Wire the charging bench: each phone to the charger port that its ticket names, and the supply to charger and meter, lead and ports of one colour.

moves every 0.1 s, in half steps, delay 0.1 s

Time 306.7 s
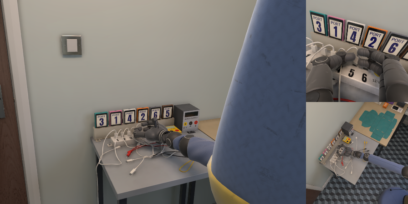C518 R495628557443515581579484559004t500485660i515510659m485513659e592591391

hold
R499498496500498500500
R500492493500496500500
R501490494498486501500
R502488496498474501500
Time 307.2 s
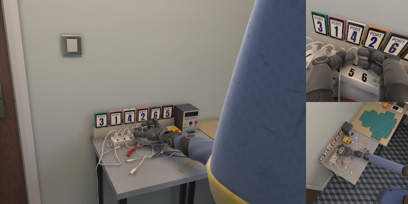C518 R494628556439515578577485562004t500485660i515509659m485512659e595591392

R506490501497466502500
R506494501495462503500
R506496501495464503500
R503496500497470502500
R502496499498482501500
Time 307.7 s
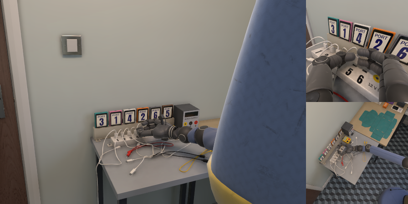C518 R495627556420516558556489582004t500485660i515509659m485512659e608585409

R502494499
hold
hold
hold
hold
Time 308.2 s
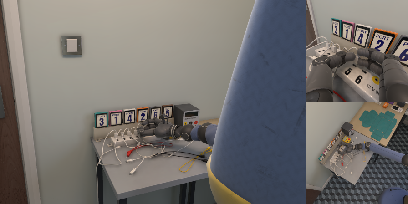C518 R495627556418516555554489583003t500485660i515509659m485512659e609584411

hold
R501494494500490497500
R503490493502484496500
R503494498502488496500
R499502496502494499500
R499504496
